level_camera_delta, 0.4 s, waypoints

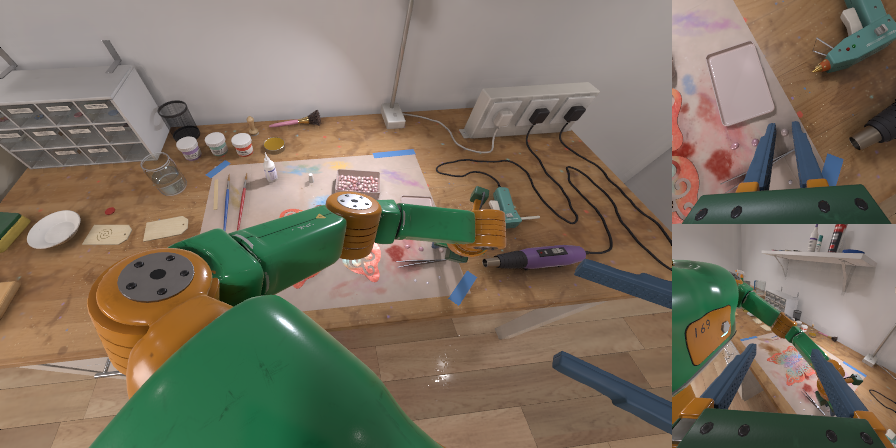R 206 223 60, -79 22 57, 57 -7 82, 80. L 246 531 300, 12 91 40, 95 0 -30, 22. Camera 546, 0 83 56, 100 0 0

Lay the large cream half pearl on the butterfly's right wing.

R500500500500500500500 L500500499500500499497
